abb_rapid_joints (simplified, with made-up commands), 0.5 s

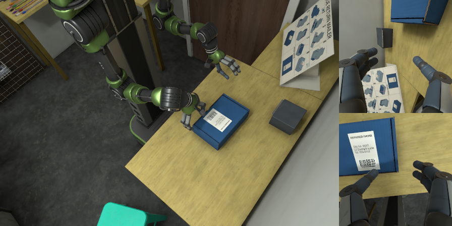R joints -4 -3 126 39 -100 108, 462 -127 968, 22 -1 -97, -6 -100 -1, 73, tips 0 -46 145, 12 44 147, -12 44 146. L joints -9 -24 136 -2 -94 5, 444 178 966, 84 -5 -53, -53 4 -85, 75, tips 0 47 145, 12 -45 146, -12 -45 147. Torso joints 668. Base. Camera 798 -505 1913, -42 30 -86, 75 64 -14
T_ROB_R: MoveAbsJ [-4.4,-3.0,125.6,38.9,-100.4,108.2], v10, fine, tool0;
T_ROB_R: g_MoveTo 73.0;
T_ROB_R: Set_thumb [0.0,-45.8,145.4];
T_ROB_R: Set_index [11.5,44.3,146.8];
T_ROB_R: Set_middle [-11.5,44.3,146.4];
T_ROB_L: MoveAbsJ [-9.0,-23.8,135.8,-1.7,-94.3,5.0], v10, fine, tool0;
T_ROB_L: g_MoveTo 74.5;
T_ROB_L: Set_thumb [0.0,46.6,145.4];
T_ROB_L: Set_index [11.5,-45.1,146.4];
T_ROB_L: Set_middle [-11.5,-45.1,146.6];
Set_torso [668.3];
Set_base [0.0,0.0,0.0];

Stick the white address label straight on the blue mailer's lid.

T_ROB_R: MoveAbsJ [14.6,-13.1,134.9,44.9,-98.9,85.3], v200, fine, tool0;
T_ROB_R: g_MoveTo 74.6;
T_ROB_R: Set_thumb [0.0,-46.5,145.3];
T_ROB_R: Set_index [11.5,45.3,146.7];
T_ROB_R: Set_middle [-11.5,45.2,146.2];
T_ROB_L: MoveAbsJ [-9.0,-23.6,135.7,-1.8,-94.4,5.0], v10, fine, tool0;
T_ROB_L: g_MoveTo 74.8;
T_ROB_L: Set_thumb [0.0,46.5,145.1];
T_ROB_L: Set_index [11.5,-45.5,146.4];
T_ROB_L: Set_middle [-11.5,-45.4,146.6];
